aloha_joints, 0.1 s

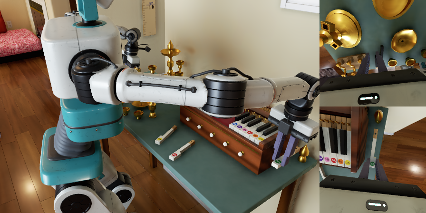R joints 94 41 -108 61 -75 78 0, 579 -339 89, -1 7 -100, 30 -95 -7, 21. L joints 99 99 -112 128 -96 90 -138, 237 425 70, -19 3 -98, 20 -98 -7, 24. Torso joints 327. Base. Camera 27 -876 658, 25 84 -48, 96 -29 -2
[1.722, 1.725, -1.962, 2.243, -1.675, 1.577, -2.401, 0.19, 1.646, 0.712, -1.886, 1.058, -1.317, 1.363, 0.000, 0.16, 0.327, 0.000, 0.000, 0.000]

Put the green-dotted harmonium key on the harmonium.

[1.723, 1.726, -1.961, 2.243, -1.675, 1.579, -2.401, 0.19, 1.739, 0.741, -1.886, 1.111, -1.298, 1.445, 0.026, 0.00, 0.326, 0.000, 0.000, 0.000]
